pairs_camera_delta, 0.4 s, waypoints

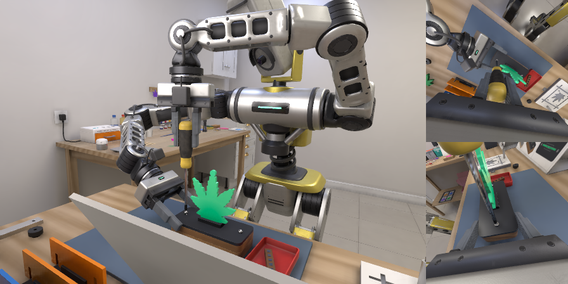R -57 169 559, 73 59 -34, -51 14 -85, 76. L -57 -2 530, -2 98 18, 98 6 -19, 29. Base. Camera 314, 3 -98 -18

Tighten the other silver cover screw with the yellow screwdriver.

R: position x=+0 y=+0 z=+0 rotation rx=+0.0 ry=-0.2 rz=-0.1 grip=-10 | L: position x=+1 y=+5 z=+0 rotation rx=+0.9 ry=-34.7 rz=-6.4 grip=-10
